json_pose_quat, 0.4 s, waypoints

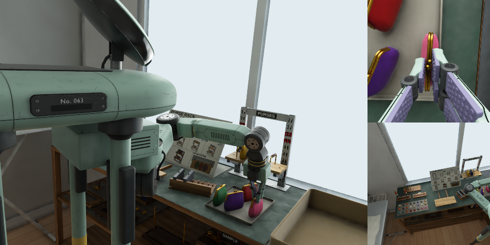R 682 -100 867, 28 7 -96, 23 -97 0, 8. Base. Camera -165 -648 1354, 63 74 -23, 77 -64 6
{"arm": {"position": [0.682, -0.100, 0.867], "rotation": [0.018, -0.982, -0.114, -0.146], "gripper": 0.008}, "base": [0.000, 0.000, 0.000]}

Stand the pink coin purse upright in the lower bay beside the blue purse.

{"arm": {"position": [0.703, -0.087, 0.947], "rotation": [0.022, -0.982, -0.118, -0.145], "gripper": 0.007}}
